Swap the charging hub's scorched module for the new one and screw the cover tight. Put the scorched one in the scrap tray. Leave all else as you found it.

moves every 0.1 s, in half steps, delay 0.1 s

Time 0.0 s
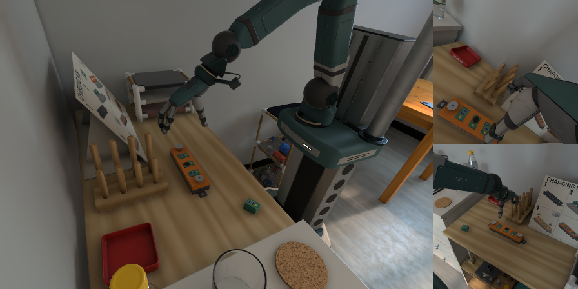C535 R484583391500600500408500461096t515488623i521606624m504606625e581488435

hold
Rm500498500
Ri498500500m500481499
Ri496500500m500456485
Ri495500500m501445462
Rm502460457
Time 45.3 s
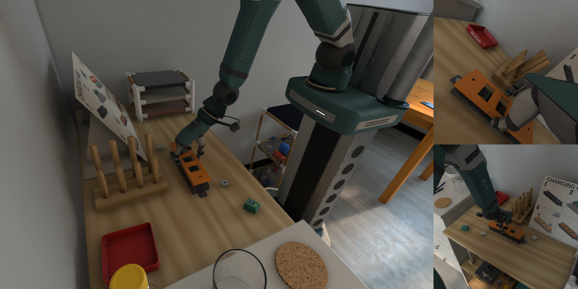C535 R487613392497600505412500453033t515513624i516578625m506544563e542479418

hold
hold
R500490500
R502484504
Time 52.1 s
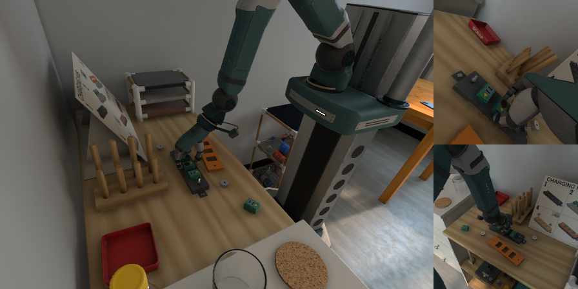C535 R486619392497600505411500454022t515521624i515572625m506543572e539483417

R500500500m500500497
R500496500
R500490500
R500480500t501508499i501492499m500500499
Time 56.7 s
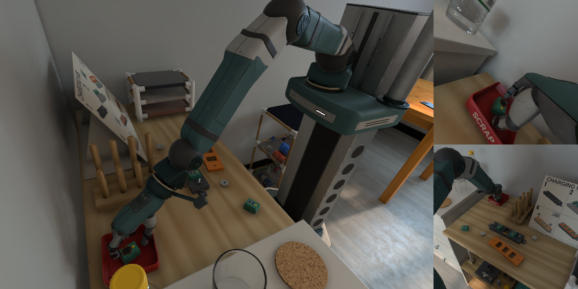C535 R462619320483597485426478437037t515512624i515582626m506545565e537512390

Rm500500506
Rm500499505
Rm500499504
R500494500t501500500
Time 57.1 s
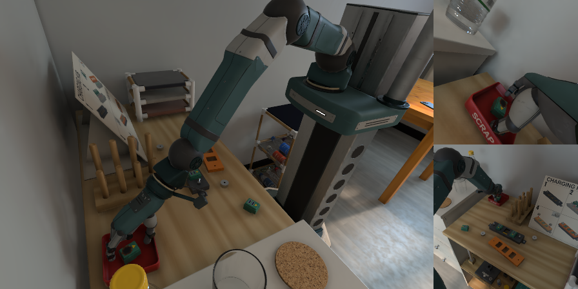C535 R462619320483597485426478437043t515507624i515586625m506544573e537512390

R500486500
R500472500
R504460502500500502500
R523458512495500506500
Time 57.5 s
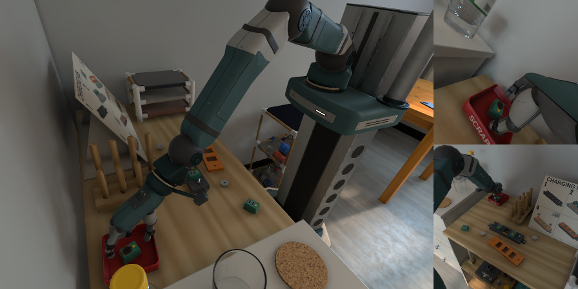C535 R462615320483597485426477437043t515507624i515586625m506544574e538510390

R548466525489498513500
R576474538482498520500
R597478551477496526500
R611482558475496526500
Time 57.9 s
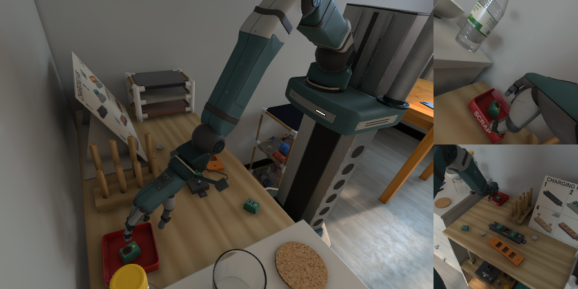C535 R473608326473593476430464439043t515507624i515587625m506544574e542499392

R616486561478496522500
R617492557487494511500
R615496554498494500500
R611502554509494487500
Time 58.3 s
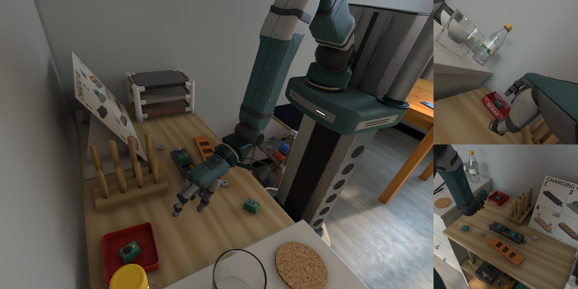C535 R495605338463585463437448442043t515507624i515587625m506544574e547491394

R611510554521492476500
R609516550532492467500
R606518547538492460500
R598522545540492460500
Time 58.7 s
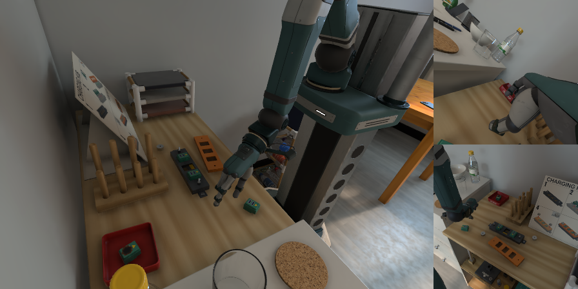C535 R518607349480595476434469432043t515507624i515587625m506544574e555481396

R585526537536492464500
R558532524525494474500
R529534511513498487500
R510526503507498495500
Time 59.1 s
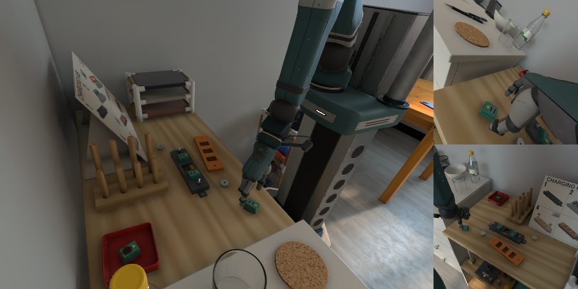C535 R533613357500600496433498426043t515507624i515587625m506544574e562475399

hold
hold
hold
hold
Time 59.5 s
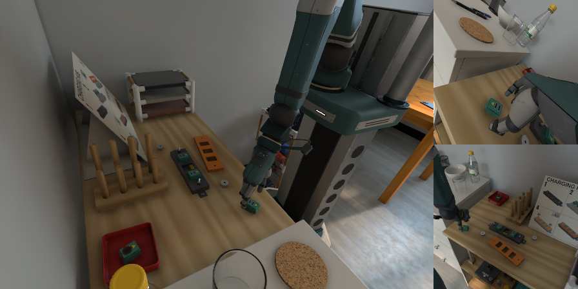C535 R534615357502600498434500425043t515507624i515587625m506544574e561477397

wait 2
R500508498t499505500i500495500
R498518496
R498524496t500505500i500495500
R498522498t500504500i500495500
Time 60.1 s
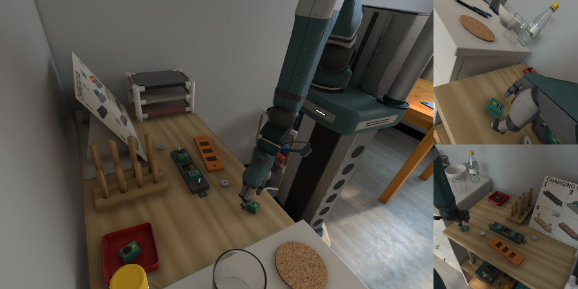C535 R534617357502600498434500425037t515511624i515582625m506544574e560478396

R500516500t500504500i500495500
R500512500i500495500
Rt500504500i500495500
Ri500495500
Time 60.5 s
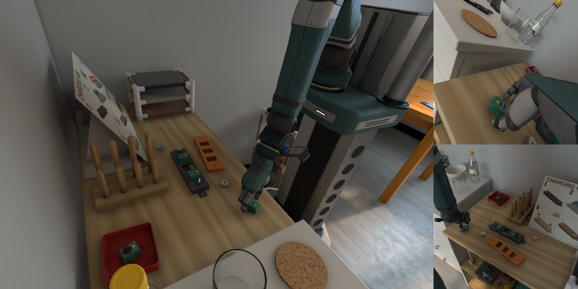C535 R533621357502600498434500425030t515515624i515576625m506544574e558481393

Rt500504500i500495500
Rt500504500i500495500
Rt500504500i500495500
Rt500504500i500495500
